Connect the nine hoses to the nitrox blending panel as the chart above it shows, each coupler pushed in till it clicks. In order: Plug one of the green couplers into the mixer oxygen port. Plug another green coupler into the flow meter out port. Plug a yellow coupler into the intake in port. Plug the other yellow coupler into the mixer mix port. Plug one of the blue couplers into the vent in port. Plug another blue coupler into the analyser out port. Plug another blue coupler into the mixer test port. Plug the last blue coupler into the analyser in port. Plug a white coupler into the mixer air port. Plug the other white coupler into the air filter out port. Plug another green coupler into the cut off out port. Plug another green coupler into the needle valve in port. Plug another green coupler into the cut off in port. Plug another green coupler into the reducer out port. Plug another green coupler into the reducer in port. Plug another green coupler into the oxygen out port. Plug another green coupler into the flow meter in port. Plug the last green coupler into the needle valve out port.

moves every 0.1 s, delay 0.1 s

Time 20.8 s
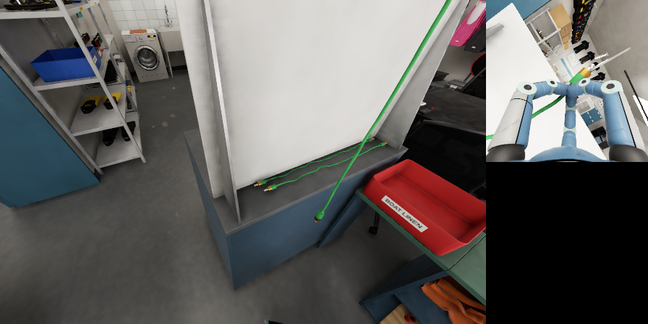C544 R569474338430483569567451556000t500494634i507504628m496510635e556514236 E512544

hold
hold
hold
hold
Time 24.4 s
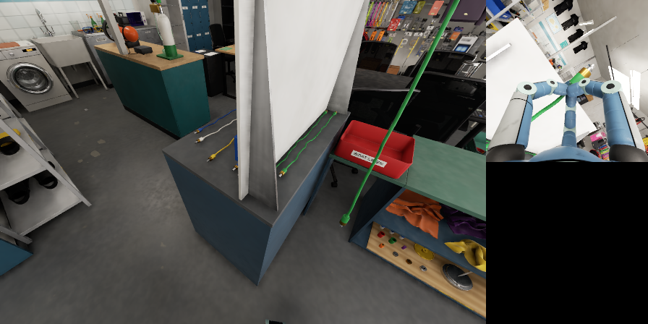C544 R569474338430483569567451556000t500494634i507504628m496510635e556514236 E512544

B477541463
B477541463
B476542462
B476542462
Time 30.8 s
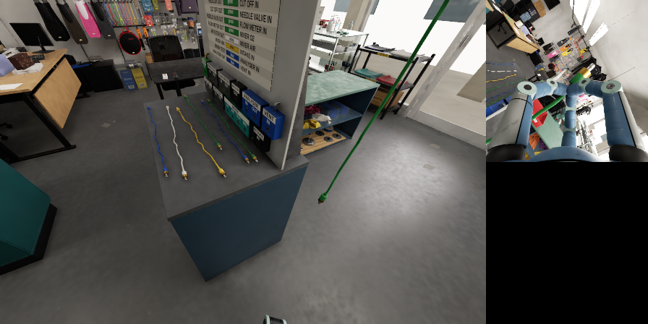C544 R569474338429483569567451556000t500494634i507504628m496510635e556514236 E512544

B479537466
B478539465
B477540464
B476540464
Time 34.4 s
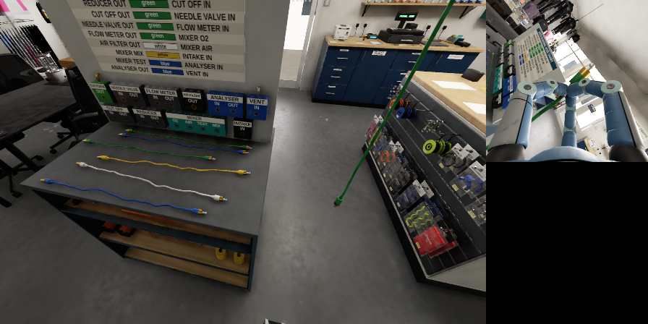C544 R569474338430483569567451556000t500494634i507504628m496510635e556514236 E512544

B491515486
B492514488
B493512489
B493510490
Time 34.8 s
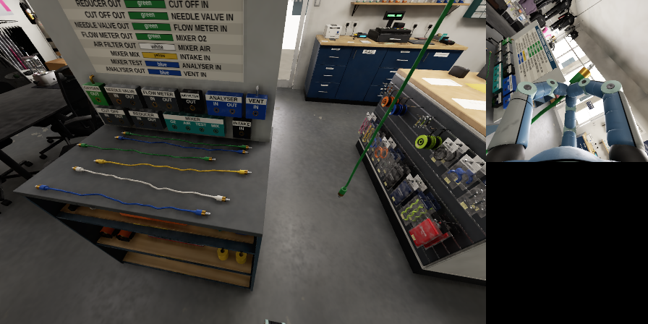C544 R569474338430483569567451556000t500494634i507504628m496510635e556514236 E512544

B494508493
B496506495
B498505496
hold
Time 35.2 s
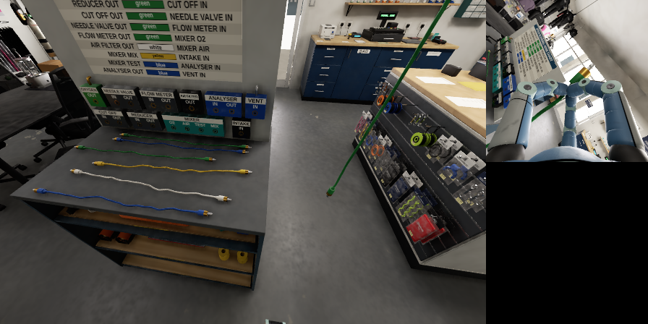C544 R569474338430483569567451556000t500494634i507504628m496510635e557514236 E512544

hold
hold
hold
hold
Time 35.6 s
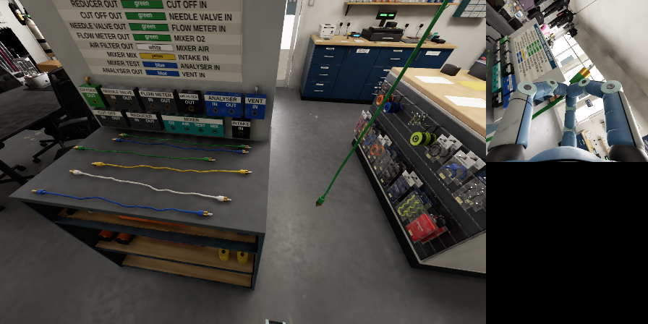C544 R569474338430483569567451556000t500494634i507504628m496510635e556514236 E512544

hold
hold
hold
hold
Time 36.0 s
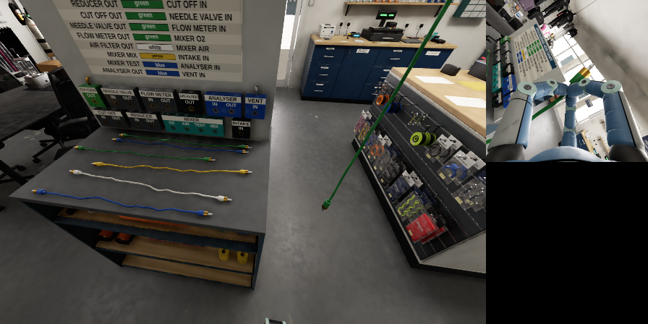C544 R569474338430483569567451556000t500494634i507504628m496510635e556514236 E512544

hold
hold
hold
hold
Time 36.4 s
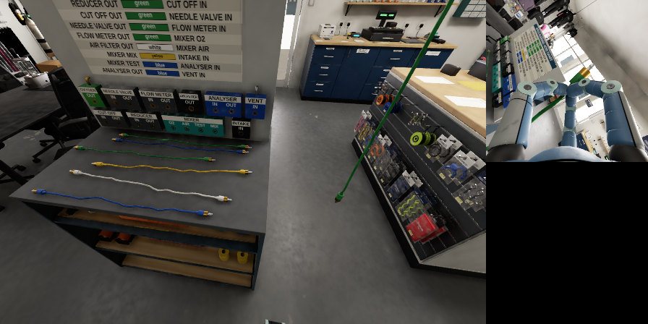C544 R569474338430483569567451556000t500494634i507504628m496510635e556514236 E512544

hold
hold
hold
hold
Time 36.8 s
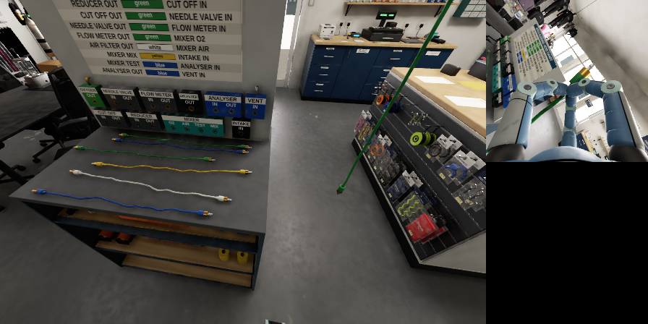C544 R569474338430483569567451556000t500494634i507504628m496510635e556514236 E512544

hold
hold
hold
hold
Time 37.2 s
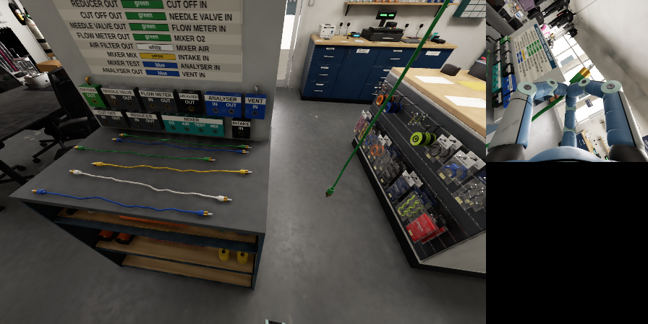C544 R569474338430483569567451556000t500494634i507504628m496510635e556514236 E512544

hold
hold
hold
hold
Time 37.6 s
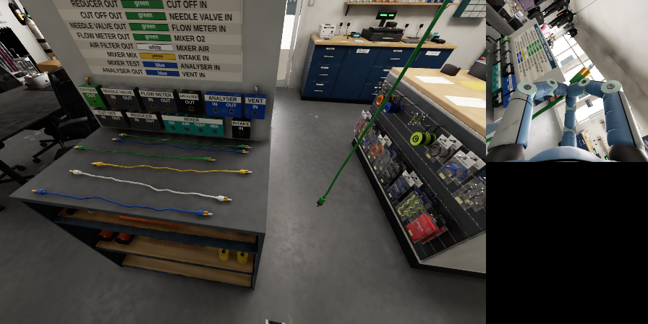C544 R569474338430483569567451556000t500494634i507504628m496510635e556514236 E512544

hold
hold
hold
hold
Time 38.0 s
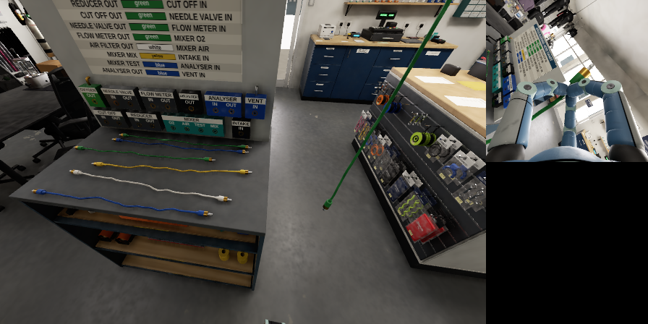C544 R569474338430483569567451556000t500494634i507504628m496510635e556514236 E512544

hold
hold
hold
hold
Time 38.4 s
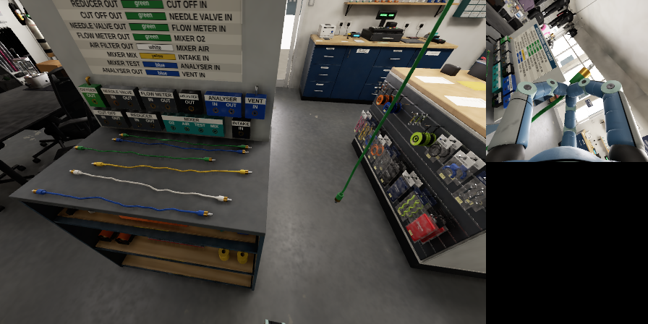C544 R569474338430483569567451556000t500494634i507504628m496510635e556514236 E512544

hold
hold
hold
hold
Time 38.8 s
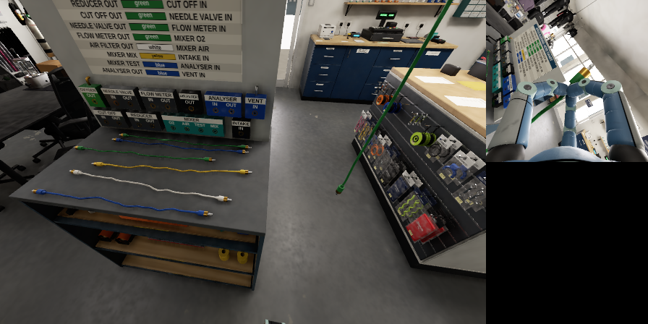C544 R569474338430483569567451556000t500494634i507504628m496510635e556514236 E512544

hold
hold
hold
hold
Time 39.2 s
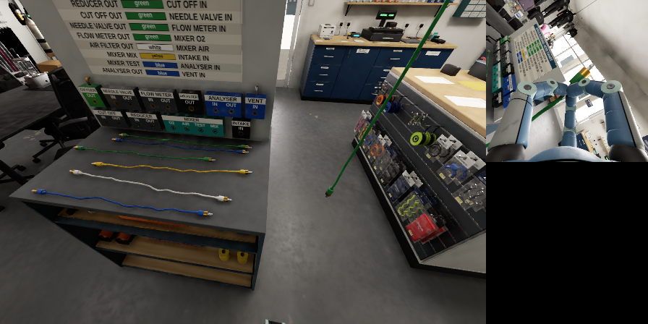C544 R569474338430483569567451556000t500494634i507504628m496510635e556514236 E512544

hold
hold
hold
hold
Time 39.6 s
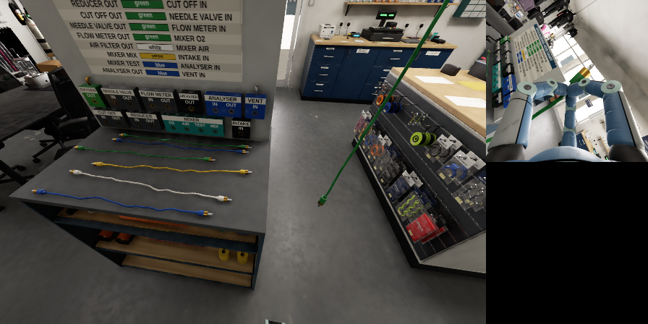C544 R569474338430483569567451556000t500494634i507504628m496510635e556514236 E512544

hold
hold
hold
hold
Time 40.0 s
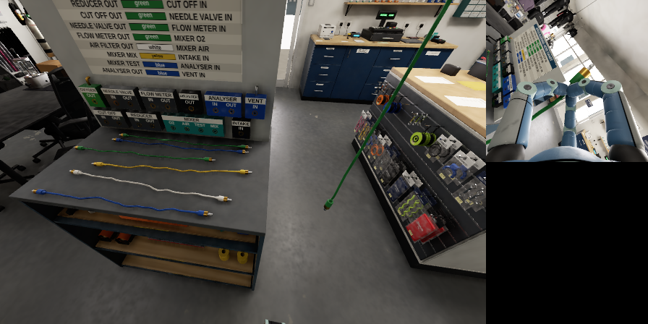C544 R569474338430483569567451556000t500494634i507504628m496510635e556514236 E512544

hold
hold
hold
hold
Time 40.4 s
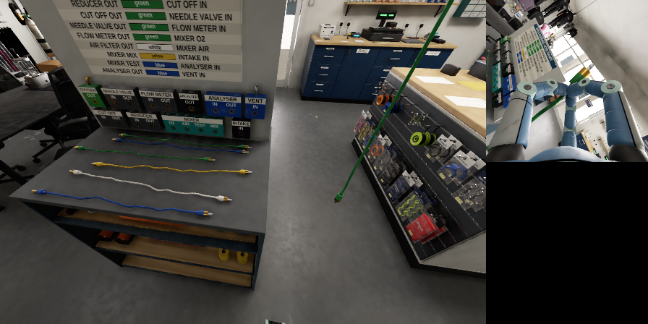C544 R569474338430483569567451556000t500494634i507504628m496510635e556514236 E512544

hold
hold
hold
hold
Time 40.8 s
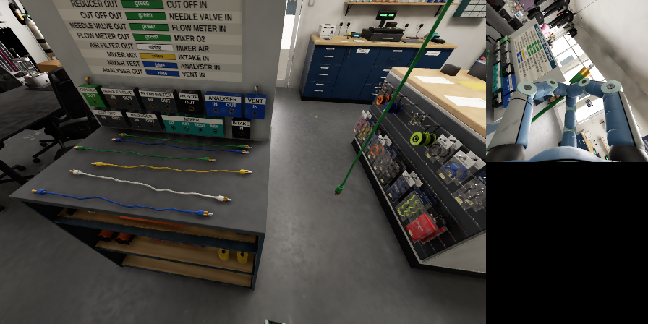C544 R569474338430483569567451556000t500494634i507504628m496510635e556514236 E512544

hold
hold
hold
hold
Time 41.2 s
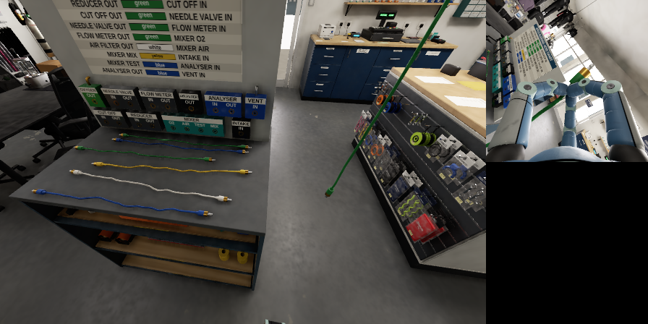C544 R569474338430483569567451556000t500494634i507504628m496510635e556514236 E512544

hold
hold
hold
hold
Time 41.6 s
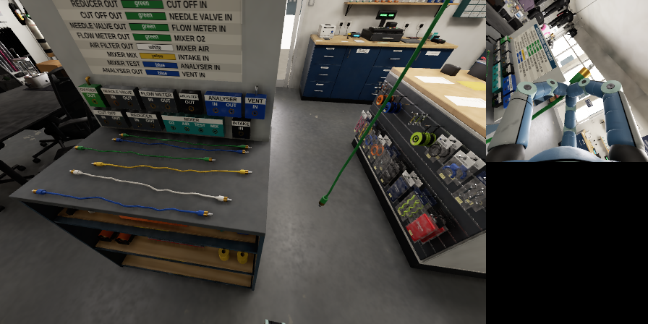C544 R569474338430483569567451556000t500494634i507504628m496510635e556514236 E512544

hold
hold
hold
hold
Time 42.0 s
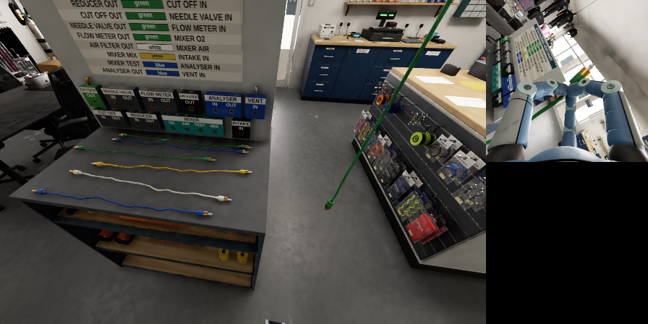C544 R569474338430483569567451556000t500494634i507504628m496510635e556514236 E512544

hold
hold
hold
hold
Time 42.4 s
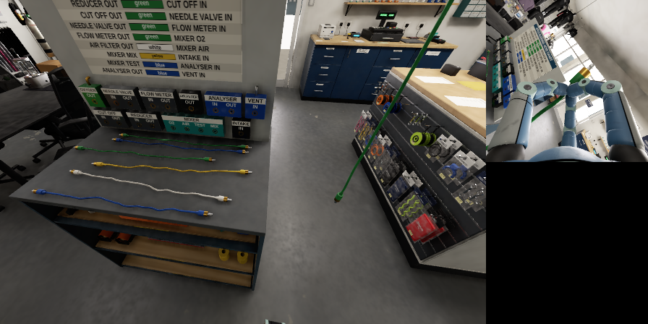C544 R569474338430483569567451556000t500494634i507504628m496510635e556514236 E512544

hold
hold
hold
hold
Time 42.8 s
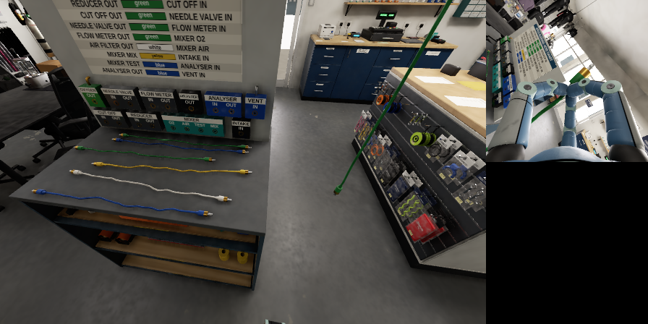C544 R569474338430483569567451556000t500494634i507504628m496510635e556514236 E512544

hold
hold
hold
hold
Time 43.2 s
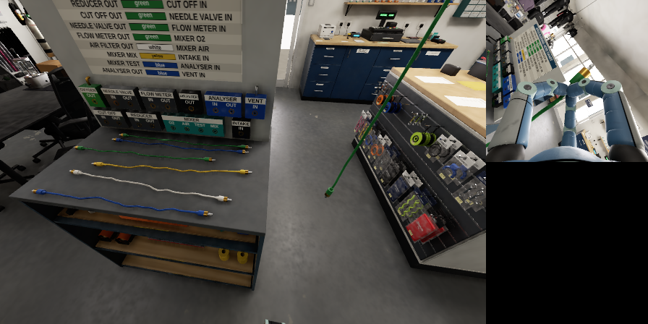C544 R569474338430483569567451556000t500494634i507504628m496510635e556514236 E512544

hold
hold
hold
hold
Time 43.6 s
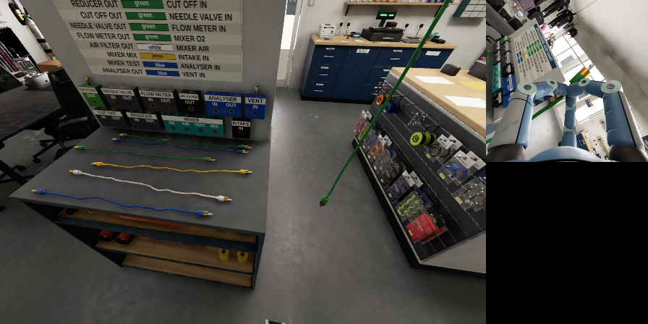C544 R569474338430483569567451556000t500494634i507504628m496510635e556514236 E512544

hold
hold
hold
hold
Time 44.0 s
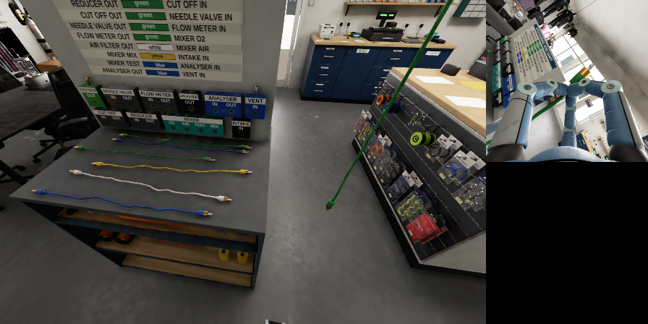C544 R569474338430483569567451556000t500494634i507504628m496510635e556514236 E512544

hold
hold
hold
hold
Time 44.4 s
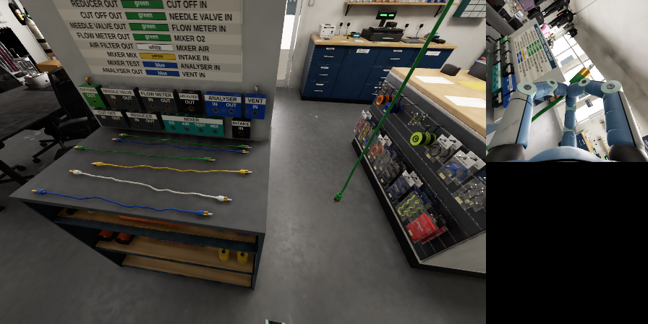C544 R569474338430483569567451556000t500494634i507504628m496510635e556514236 E512544

hold
hold
hold
hold
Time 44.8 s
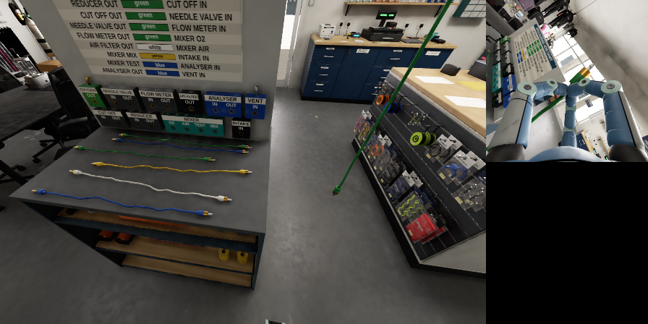C544 R569474338430483569567451556000t500494634i507504628m496510635e556514236 E512544

hold
hold
hold
hold
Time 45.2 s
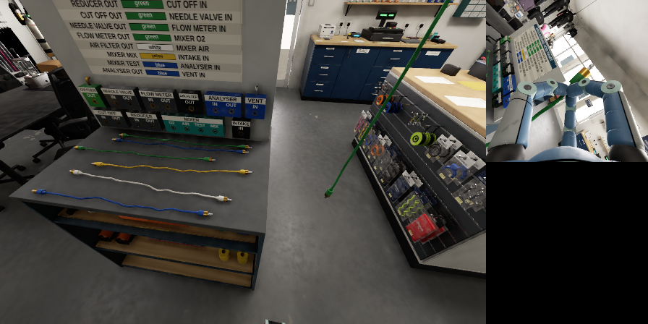C544 R569474338430483569567451556000t500494634i507504628m496510635e556514236 E512544

hold
hold
hold
hold
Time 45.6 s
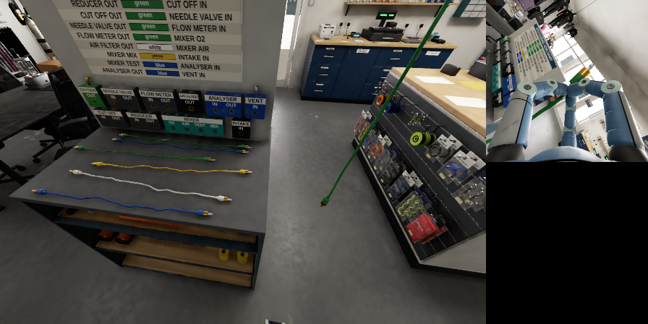C544 R569474338430483569567451556000t500494634i507504628m496510635e556514236 E512544

hold
hold
hold
hold
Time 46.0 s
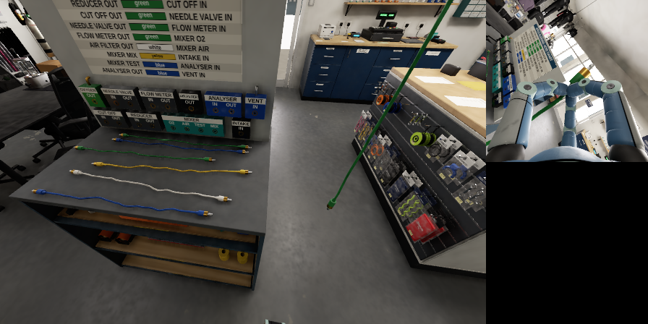C544 R569474338430483569567451556000t500494634i507504628m496510635e556514236 E512544

hold
hold
hold
hold
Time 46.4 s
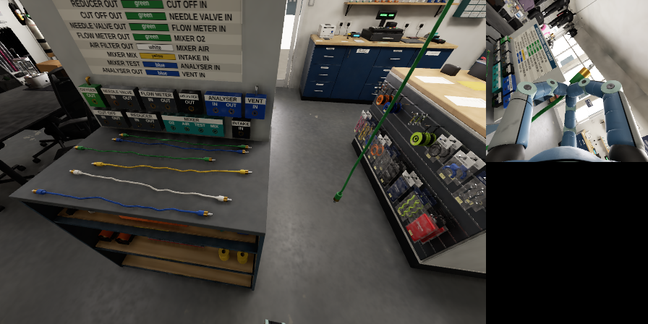C544 R569474338430483569567451556000t500494634i507504628m496510635e556514236 E512544

hold
hold
hold
hold
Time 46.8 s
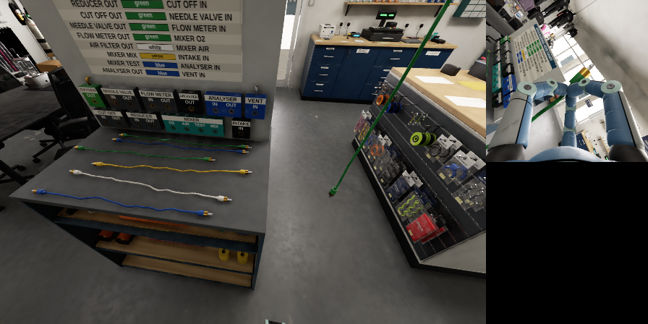C544 R569474338430483569567451556000t500494634i507504628m496510635e556514236 E512544

hold
hold
hold
hold
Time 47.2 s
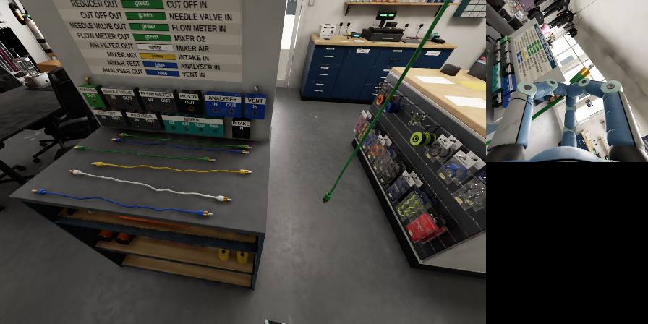C544 R569474338430483569567451556000t500494634i507504628m496510635e556514236 E512544

hold
hold
hold
hold
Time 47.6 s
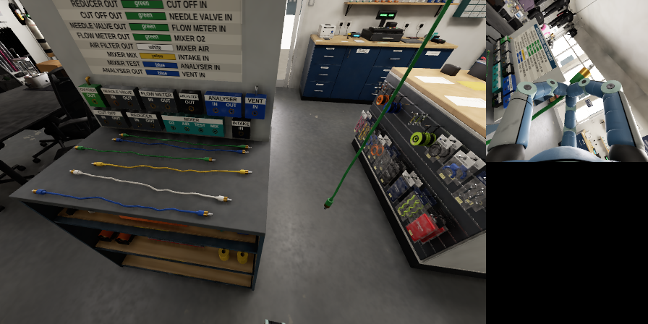C544 R569474338430483569567451556000t500494634i507504628m496510635e556514236 E512544

hold
hold
hold
hold
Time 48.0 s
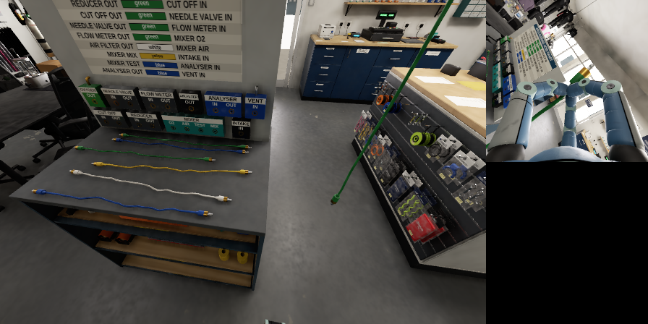C544 R569474338430483569567451556000t500494634i507504628m496510635e556514236 E512544

hold
hold
hold
hold
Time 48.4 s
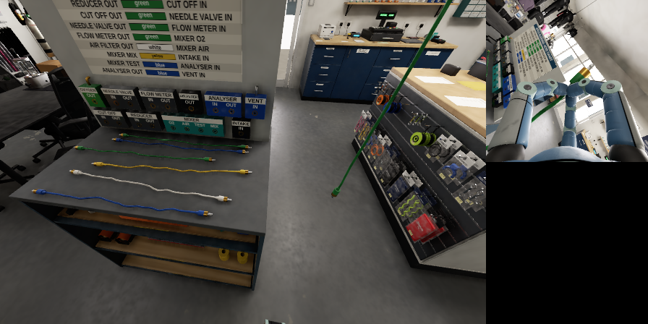C544 R569474338430483569567451556000t500494634i507504628m497510635e556514236 E512544

hold
hold
hold
hold
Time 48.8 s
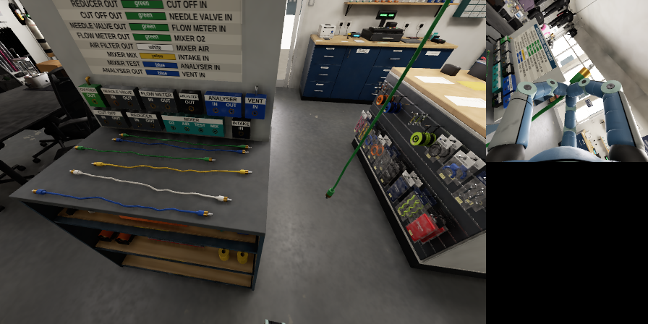C544 R569474338430483569567451556000t500494634i507504628m496510635e556514236 E512544

hold
hold
hold
hold
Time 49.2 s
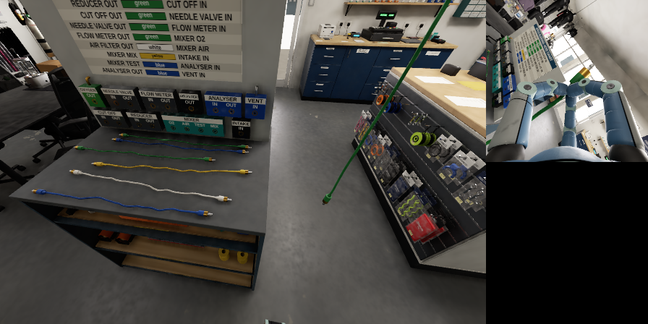C544 R569474338430483569567451556000t500494634i507504628m496510635e556514236 E512544

hold
hold
hold
hold
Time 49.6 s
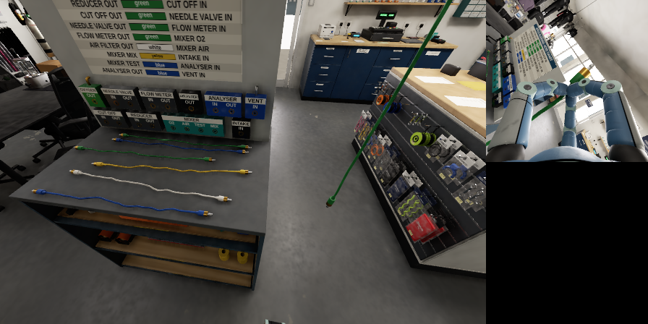C544 R569474338430483569567451556000t500494634i507504628m496510635e556514236 E512544

hold
hold
hold
hold
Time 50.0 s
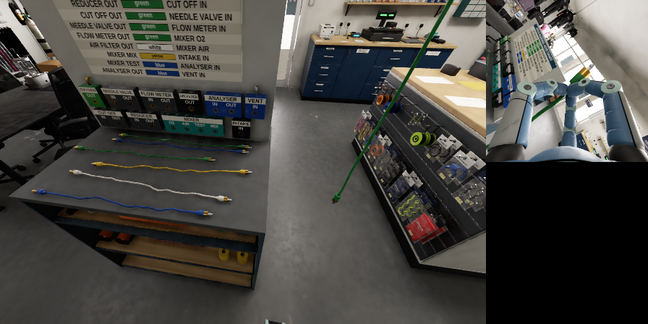C544 R569474338430483569567451556000t500494634i507504628m496510635e556514236 E512544

hold
hold
hold
hold
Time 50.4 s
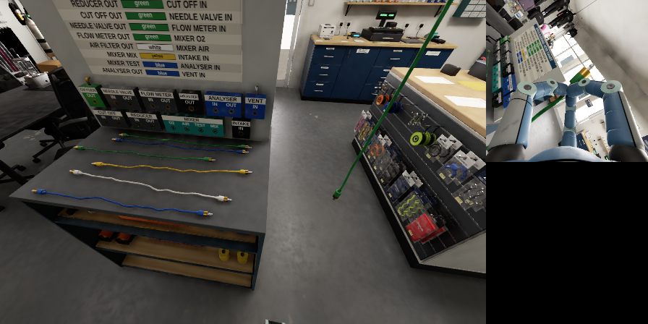C544 R569474338430483569567451556000t500494634i507504628m496510635e556514236 E512544

hold
hold
hold
hold
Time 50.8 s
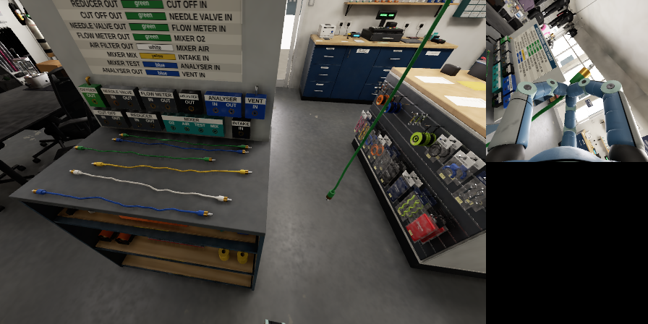C544 R569474338430483569567451556000t500494634i507504628m496510635e556514236 E512544

hold
hold
hold
hold
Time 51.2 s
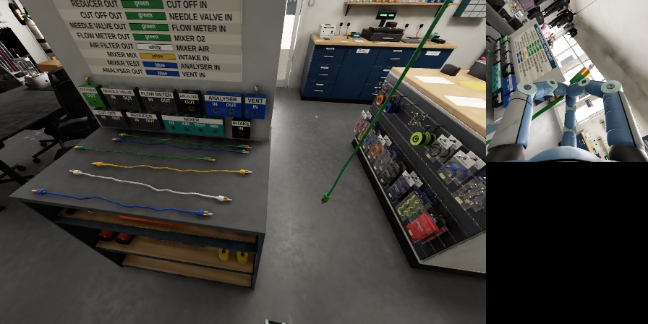C544 R569474338430483569567451556000t500494634i507504628m496510635e556514236 E512544

hold
hold
hold
hold
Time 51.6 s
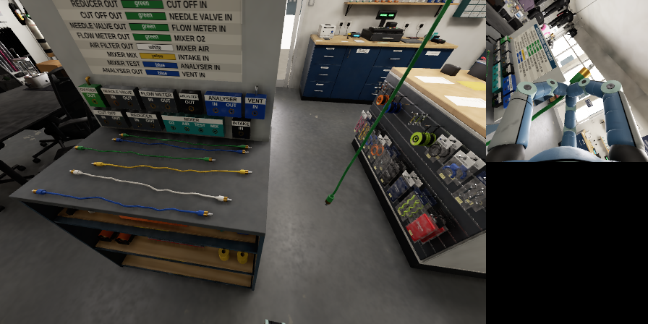C544 R569474338430483569567451556000t500494634i507504628m496510635e556514236 E512544

hold
hold
hold
hold
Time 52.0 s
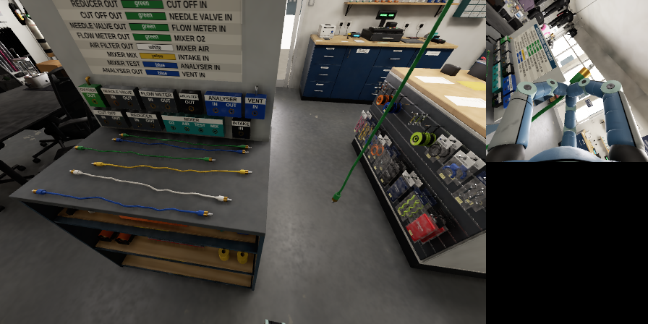C544 R569474338430483569567451556000t500494634i507504628m496510635e556514236 E512544

hold
hold
hold
hold
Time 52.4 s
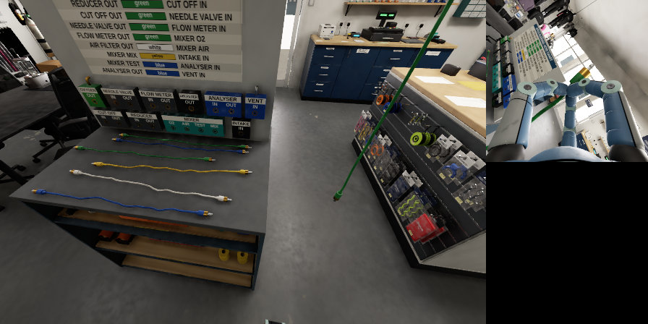C544 R569474338430483569567451556000t500494634i507504628m496510635e556514236 E512544

hold
hold
hold
hold
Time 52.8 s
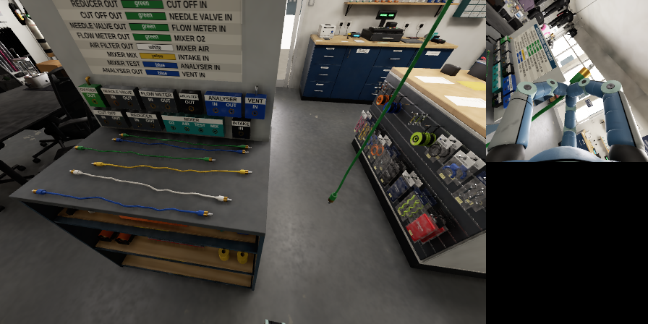C544 R569474338430483569567451556000t500494634i507504628m496510635e556514236 E512544

hold
hold
hold
hold
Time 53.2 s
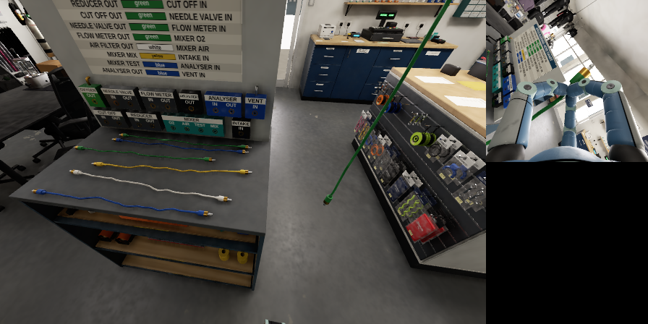C544 R569474338430483569567451556000t500494634i507504628m496510635e556514236 E512544

hold
hold
hold
hold
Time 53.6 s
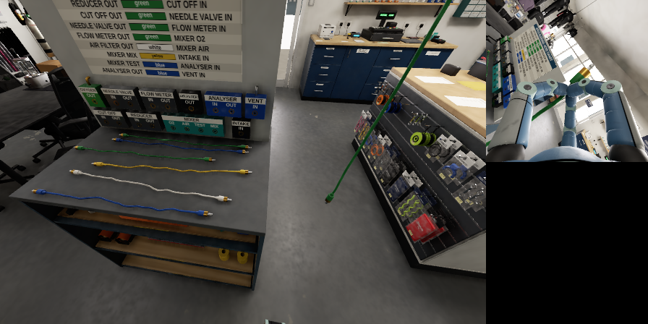C544 R569474338430483569567451556000t500494634i507504628m496510635e556514236 E512544

hold
hold
hold
hold
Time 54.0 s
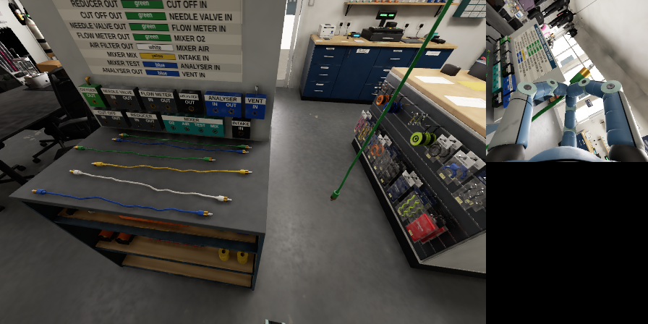C544 R569474338430483569567451556000t500494634i507504628m496510635e556514236 E512544

hold
hold
hold
hold
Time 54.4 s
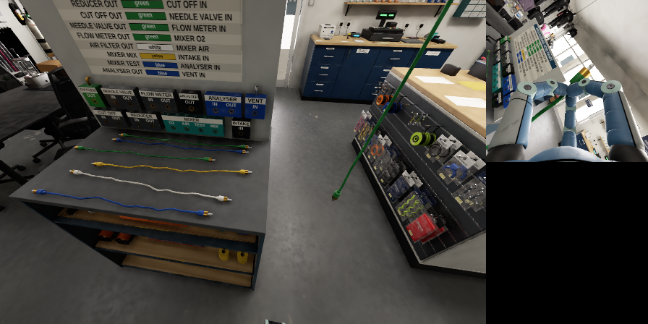C544 R569474338430483569567451556000t500494634i507504628m496510635e556514236 E512544

hold
hold
hold
hold
